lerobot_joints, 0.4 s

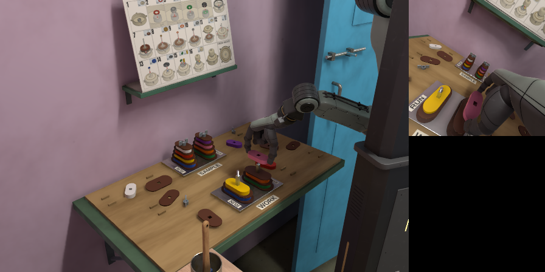R joints -84 -25 139 -29 -88 55, 196 278 135, -4 10 -99, 91 42 1, 50, tips 19 10 149, 20 105 150, 8 54 76, -13 51 68. Torso joints 778. Base. Camera -804 756 777, 85 -25 -46, -29 -96 -2
{"j1.pos": -83.7, "j2.pos": -25.4, "j3.pos": 139.1, "j4.pos": -28.5, "j5.pos": -88.0, "j6.pos": 55.1, "grip.pos": 43, "thumb_x.pos": 19.2, "thumb_y.pos": 10.1, "thumb_z.pos": 148.7, "index_x.pos": 19.5, "index_y.pos": 104.6, "index_z.pos": 150.1, "middle_x.pos": 8.3, "middle_y.pos": 53.9, "middle_z.pos": 76.0, "ring_x.pos": -13.3, "ring_y.pos": 51.1, "ring_z.pos": 67.8, "t1.pos": 778.2, "forward.pos": 0.0, "left.pos": 0.0, "turn_left.pos": 0.0}

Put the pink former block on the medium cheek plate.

{"j1.pos": -83.7, "j2.pos": -26.7, "j3.pos": 134.1, "j4.pos": -28.8, "j5.pos": -82.4, "j6.pos": 58.2, "grip.pos": 30, "thumb_x.pos": 21.1, "thumb_y.pos": 34.1, "thumb_z.pos": 146.5, "index_x.pos": 21.5, "index_y.pos": 80.6, "index_z.pos": 148.9, "middle_x.pos": 8.3, "middle_y.pos": 53.4, "middle_z.pos": 76.3, "ring_x.pos": -13.3, "ring_y.pos": 51.1, "ring_z.pos": 67.7, "t1.pos": 778.2, "forward.pos": 0.1, "left.pos": 0.0, "turn_left.pos": 0.0}
